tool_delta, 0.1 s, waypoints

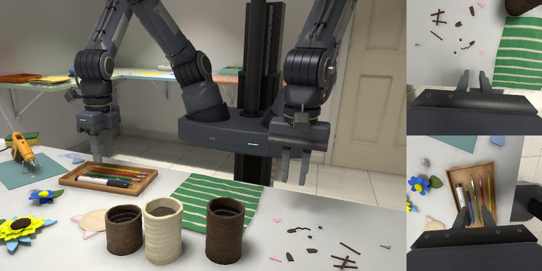R -253 294 715, 0 100 0, 33 0 94, 34. L 191 279 566, 0 100 0, -92 0 38, 24. Base. Camera 1105, 0 32 95, 100 -1 0

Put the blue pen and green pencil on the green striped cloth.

R490502520501500496498 L501501500500500500500 B500500500
